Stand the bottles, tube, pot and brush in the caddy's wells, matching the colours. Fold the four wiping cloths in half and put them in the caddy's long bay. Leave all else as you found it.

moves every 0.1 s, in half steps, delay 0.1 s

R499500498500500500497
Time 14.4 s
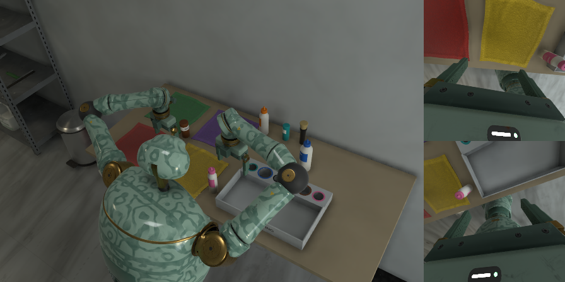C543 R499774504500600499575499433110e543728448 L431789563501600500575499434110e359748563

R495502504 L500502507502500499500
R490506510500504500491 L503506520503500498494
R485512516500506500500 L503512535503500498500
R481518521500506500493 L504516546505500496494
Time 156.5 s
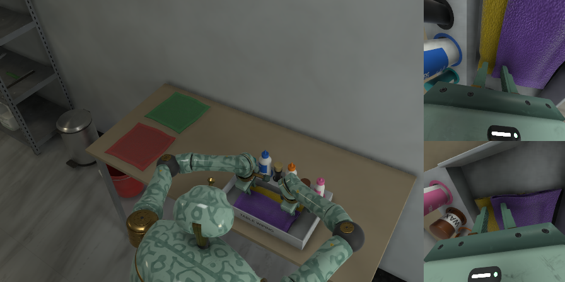C543 R557832494515597521444526421028e583765420 L517831523515597521445526421029e436783517

R499488498 L500486500
R499482498500500500504 L499484498500500500503
R498476497 L498478497
R496470495500500500504 L496470495500500500504
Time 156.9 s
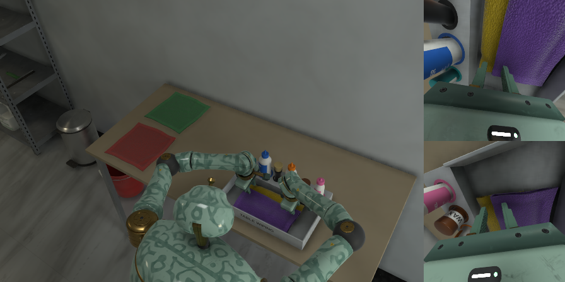C543 R557829494515597521444525421032e583764420 L517829522515597521445525421032e436782517

R493462490 L493460490
R488452484497500502506 L489454485497500502506
R479450471489500508500 L480452473489500508500
R473450460482500513505 L473452460482500513506
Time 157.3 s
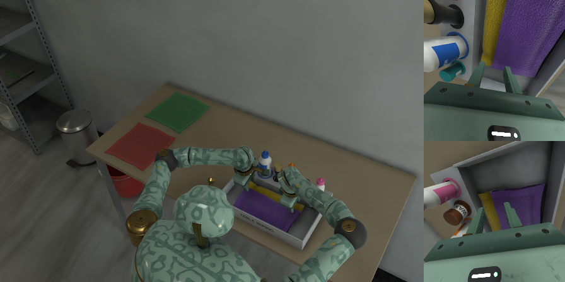C543 R554819490512598517444521420042e583757418 L514818519512598517444521420042e436774518

R472454458479500515500 L471456457479500515500
R472460461481500514503 L473460460479500515500
R476468468483500510500 L476468468483500510500
R482476476486500508500 L482476476488498507500
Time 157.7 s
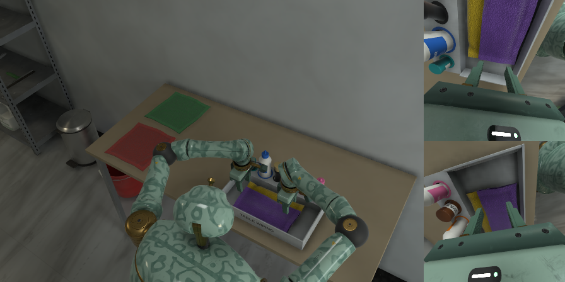C543 R549810482502600503443504418050e582752417 L508810510503600503442504418048e435766517

R489486485 L489486485492500506500
L498494494497500502503
hold
hold
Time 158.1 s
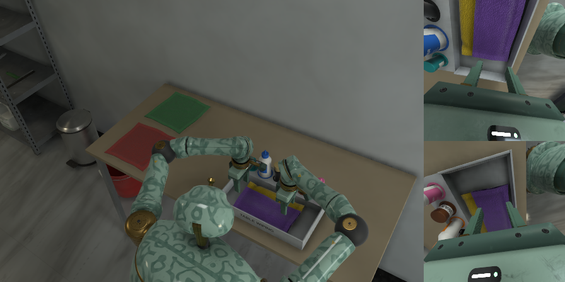C543 R548808480500600500443500418050e582751416 L507808509500600500443500418051e435764517

hold
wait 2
B500503500
B501509500
B501515500
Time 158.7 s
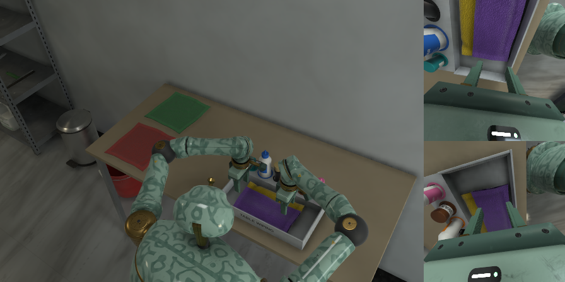C543 R547809480500600500443500418050e582751417 L507808509500600500443500418051e435764517

B502520500
R497498500 L497500500 B502526500
B502532500
B503538500
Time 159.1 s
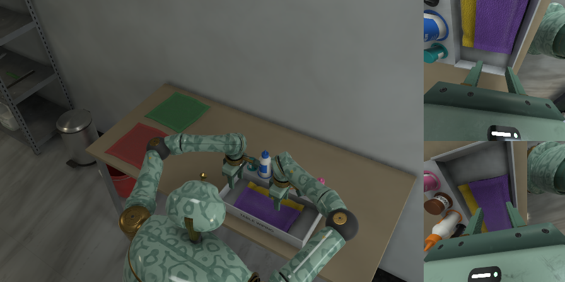C543 R539809487500600500443500418050e572751425 L499808516500600500443500418051e425764525

B503543500
B504547500
B504551500
B504555500
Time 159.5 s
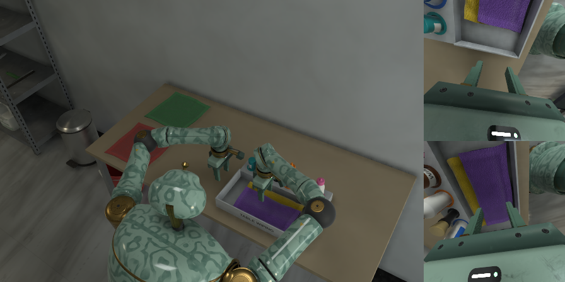C543 R524808500500600500443500418050e556751438 L483808528500600500443500418051e409764539

B504559500
B505562500
B505565500
B505568500
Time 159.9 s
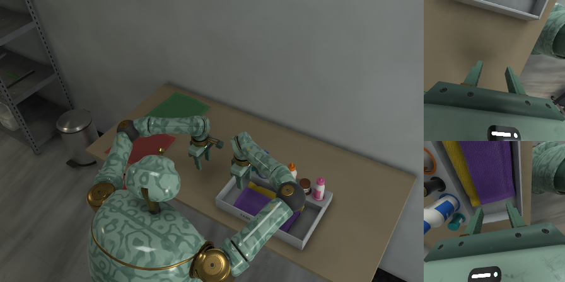C543 R503808517500600500443500418050e535751455 L463808545500600500443500418051e388764556

B505569500
B506570500
B506571500
B505571500
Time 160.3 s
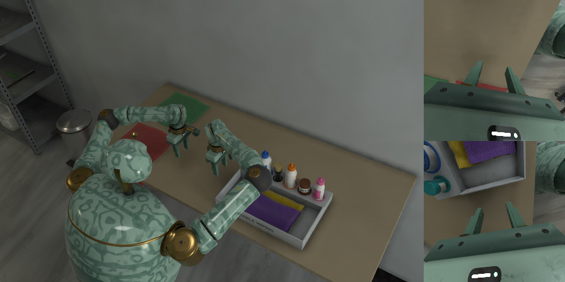C543 R479808536500600500443500418050e511751475 L439808565500600500443500418051e364764576

B505570500
B505570500
B505569500
B505566500
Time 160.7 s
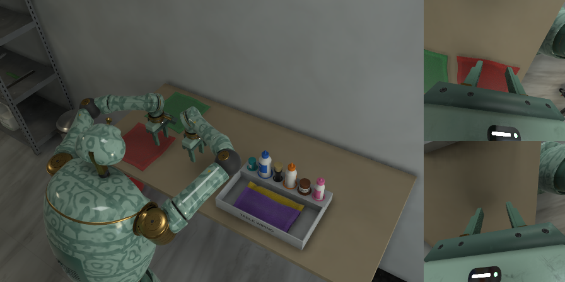C543 R458808554500600500443500418050e492751490 L417808582500600500443500418051e346764591

B505564500
B505561500
B505558500
B504554500
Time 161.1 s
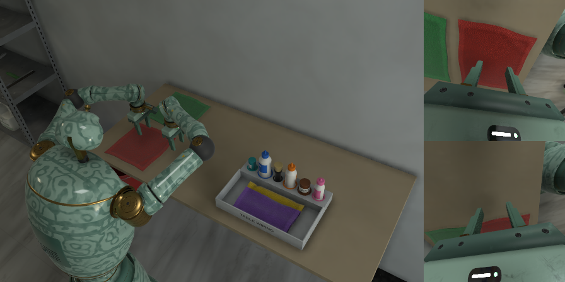C543 R433808574500600500443500418050e465751513 L393808603501600500443500418051e319764613

B504550500
B504546500
B503541500
B502535500
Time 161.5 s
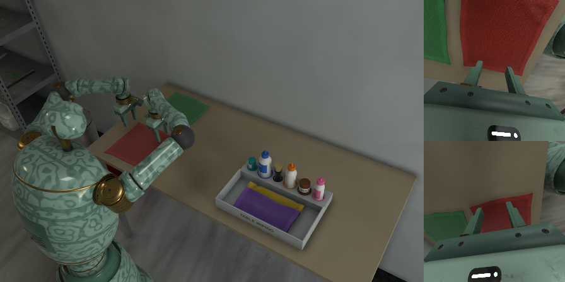C543 R418808587500600500443500418050e453751523 L378808615501600500443500418051e306764624

B502530500
B502525500
B502519500
B501512500
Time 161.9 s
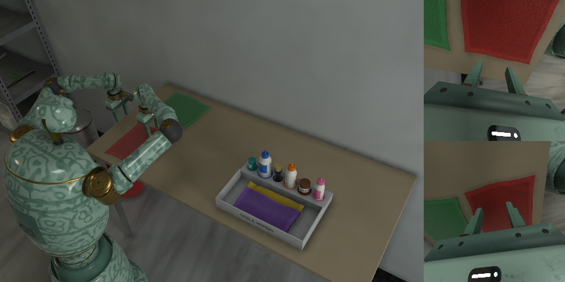C543 R407808596500600500443500418050e441751533 L366809625501600500443500418051e294764634

B500506500
hold
hold
hold
